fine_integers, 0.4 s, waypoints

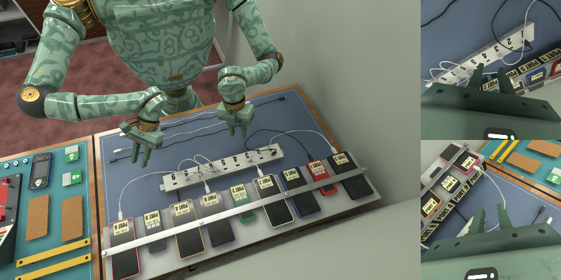R 467 -200 163, 52 -48 -71, -68 -73 0, 28. L 467 151 162, 32 8 -94, 62 74 27, 32. Base. Camera 805 -52 832, -45 13 -88, 30 95 -1
46750,-19987,16319,24824,-9758,10326,2786,46675,15072,16164,10137,26677,2754,3187,0,0,0

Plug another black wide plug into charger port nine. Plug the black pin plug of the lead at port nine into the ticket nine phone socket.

42166,-23402,13824,22354,-13104,9357,2786,42226,16722,13752,15251,27331,5202,3187,4,-1,5
